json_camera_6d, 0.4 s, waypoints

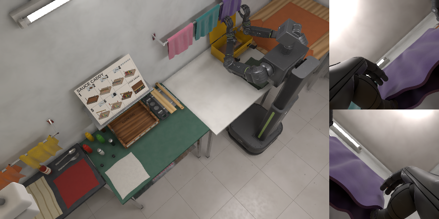R 620 -832 1997, -60 -79 -7, 23 -9 -97, 38, tips 12 14 105, 18 65 105, 4 65 105, -11 65 102, -23 66 92. L 490 -734 1960, -60 -80 -6, -23 10 97, 38, tips 13 -14 104, 18 -64 105, 3 -65 105, -10 -65 102, -23 -66 91. Base. Camera 1821, -10 -48 -87
{"right": {"position": [0.620, -0.832, 1.997], "rotation": [-0.762, 0.602, -0.238, 0.230, -0.091, -0.969], "gripper": 0.038, "thumb": [0.012, 0.014, 0.105], "index": [0.018, 0.065, 0.105], "middle": [0.004, 0.065, 0.105], "ring": [-0.011, 0.065, 0.102], "little": [-0.023, 0.066, 0.092]}, "left": {"position": [0.490, -0.734, 1.960], "rotation": [0.767, -0.596, 0.237, -0.226, 0.095, 0.969], "gripper": 0.038, "thumb": [0.013, -0.014, 0.104], "index": [0.018, -0.064, 0.105], "middle": [0.003, -0.065, 0.105], "ring": [-0.010, -0.065, 0.102], "little": [-0.023, -0.066, 0.091]}, "base": [0.000, 0.000, 0.000]}

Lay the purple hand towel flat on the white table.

{"right": {"position": [0.620, -0.831, 1.997], "rotation": [-0.762, 0.602, -0.240, 0.225, -0.101, -0.969], "gripper": 0.023, "thumb": [0.013, 0.022, 0.105], "index": [0.018, 0.056, 0.105], "middle": [0.004, 0.058, 0.105], "ring": [-0.011, 0.056, 0.102], "little": [-0.023, 0.057, 0.092]}, "left": {"position": [0.490, -0.734, 1.960], "rotation": [0.763, -0.601, 0.238, -0.225, 0.098, 0.969], "gripper": 0.023, "thumb": [0.013, -0.020, 0.104], "index": [0.018, -0.056, 0.105], "middle": [0.003, -0.056, 0.105], "ring": [-0.010, -0.056, 0.102], "little": [-0.023, -0.057, 0.091]}, "base": [0.000, 0.000, 0.000]}
